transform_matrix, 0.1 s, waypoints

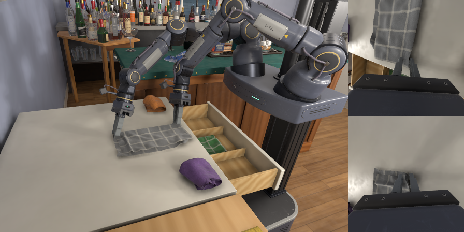R 724 -78 803, 38 37 -85, 14 -93 -34, 18. L 463 -75 802, 25 37 -89, 8 -93 -36, 18. Base. Camera 837 680 1301, -37 -79 -49, -91 41 4
right matrix: 0.914 0.141 0.380 0.724 -0.010 -0.930 0.368 -0.078 0.406 -0.340 -0.848 0.803; gripper: 0.018
left matrix: 0.965 0.079 0.249 0.463 -0.020 -0.929 0.370 -0.075 0.261 -0.362 -0.895 0.802; gripper: 0.018
base: 0.000 0.000 0.000

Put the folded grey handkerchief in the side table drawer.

right matrix: 0.914 0.141 0.380 0.724 -0.010 -0.930 0.369 -0.089 0.405 -0.341 -0.848 0.803
left matrix: 0.965 0.081 0.250 0.464 -0.015 -0.933 0.359 -0.086 0.262 -0.350 -0.899 0.802
